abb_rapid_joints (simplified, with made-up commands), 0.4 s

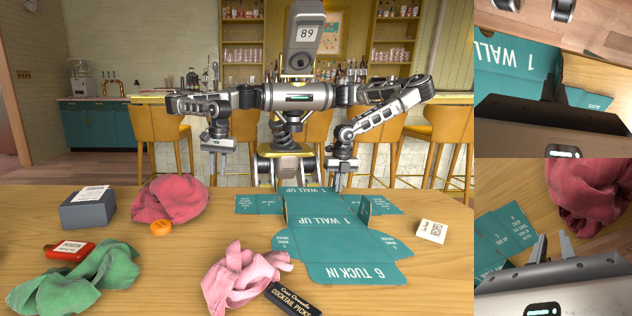R joints 73 76 -76 118 83 -92 58, 366 -342 112, 0 -6 -100, -28 -96 5, 25. L joints 101 29 -126 122 81 -59 89, 324 107 21, 0 0 -100, 6 100 0, 2. Torso joints 329. Base. Camera 1191 -316 402, -96 5 -28, 5 100 0
T_ROB_R: MoveAbsJ [73.3,76.2,-75.8,118.4,83.0,-92.1,57.8], v10, fine, tool0;
T_ROB_R: g_MoveTo 24.5;
T_ROB_L: MoveAbsJ [100.6,29.3,-126.1,122.3,80.9,-58.8,88.8], v10, fine, tool0;
T_ROB_L: g_MoveTo 2.1;
Set_torso [328.5];
Set_base [0.0,0.0,0.0];

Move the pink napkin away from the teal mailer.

T_ROB_R: MoveAbsJ [76.0,62.3,-76.6,108.6,74.1,-89.6,64.8], v300, fine, tool0;
T_ROB_R: g_MoveTo 44.3;
T_ROB_L: MoveAbsJ [101.8,28.6,-127.3,122.4,81.5,-57.7,89.1], v20, fine, tool0;
T_ROB_L: g_MoveTo 0.4;
